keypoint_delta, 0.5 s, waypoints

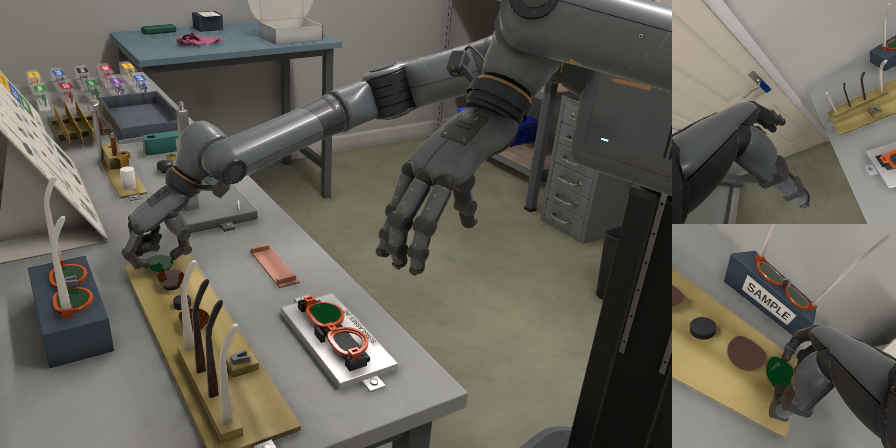R -299 594 995, 0 100 1, -89 1 -45, 23, tips 17 19 108, 26 72 109, 6 44 74, -13 40 65. L 109 326 616, 0 100 0, 76 0 65, 96, tips 17 13 122, 29 -106 123, 6 -107 125, -18 -107 121. Camera 618, 1 46 89, 100 -2 0

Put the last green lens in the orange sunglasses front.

R521474486487499494514499508t501503499i500495499m500500494r500500494 L500500500
